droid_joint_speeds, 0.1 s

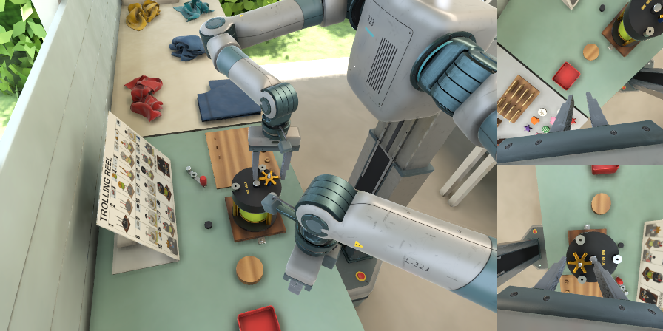R joints 77 3 -92 112 -103 92 30, 415 100 200, 0 0 -100, 98 -19 0, 69. L joints 109 76 -117 124 89 -81 8, 453 431 265, 0 0 -100, -63 -77 0, 31. Torso joints 861. Base. Camera 626 639 874, -18 -65 -74, -97 23 3

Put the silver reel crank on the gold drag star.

[0.14, 0.13, 0.20, 0.03, 0.20, 0.12, 0.41, 0.46, 0.00, 0.00, 0.00, 0.00, 0.00, 0.00, 0.00, 0.76, -0.001, 0.000, 0.000, 0.00]
